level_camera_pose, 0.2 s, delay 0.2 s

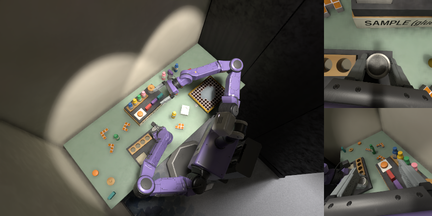R 37 1185 553, -79 45 -43, -42 11 90, 94. L 20 1394 385, -28 85 44, 84 0 54, 51. Base. Camera 1444, 4 93 37, 100 -5 0
R509796388421545457458511590094 L505848346472585544584500554051 B500500500

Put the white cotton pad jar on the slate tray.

L505848346472585544584500554066
